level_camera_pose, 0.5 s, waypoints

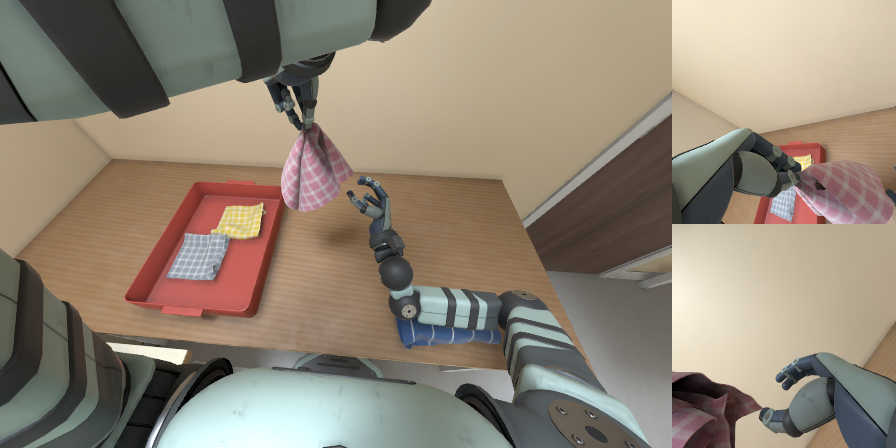R 47 370 355, -77 -35 53, 57 0 82, 35, tips 13 17 104, 20 65 105, 5 64 105, -8 34 55. L -49 194 328, 7 100 6, 65 0 -76, 0, tips 11 -33 105, 21 -39 105, 4 -42 104, -8 -36 47. Base. Head 5 55. Camera 638, 0 82 57, 100 0 0
R512592339423465553557500582035t500500500i500500500m500500500r500500500 L488548332507600506565500424000t500500500i500500500m500500500r500500500 B500500500 E500500

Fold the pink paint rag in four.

R503588345423465553557500582035t499498500i500498500m500500501r500499501 Lt504478490i496510496m501507497r500501501
